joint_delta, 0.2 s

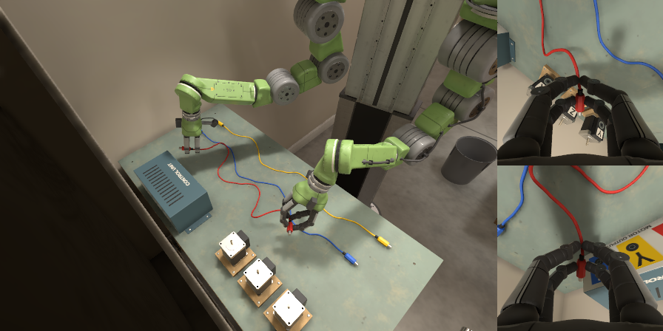R joints 36 -20 82 48 137 121 57, 446 -478 100, 15 -15 -98, 71 70 0, 0, tips 19 -6 147, 18 10 147, -18 14 146, -18 -11 145. L joints -26 -22 58 82 146 110 106, 498 -15 102, 40 -24 -88, -35 85 -39, 0, tips 19 5 146, 18 -9 147, -18 -12 146, -18 13 146. Torso joints 746. Base. Camera 844 163 814, -48 -44 -76, -60 79 -8

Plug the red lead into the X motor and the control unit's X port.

R456438525532502519456500t500536473i500450458m500452464r500545466 L480538504443497525413500t500465474i500549458m500546463r500452463 B500500500
